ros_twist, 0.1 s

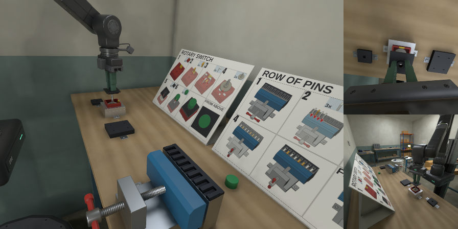R 486 125 116, 0 0 -100, 33 -95 0, 18. Camera 372 -630 351, 43 80 -42, 90 -44 8

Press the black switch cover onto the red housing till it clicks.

twist: {linear: {x: 0.002, y: 0.000, z: -0.044}, angular: {x: 0.00, y: 0.00, z: 0.00}}
gripper: {position: 0.000}
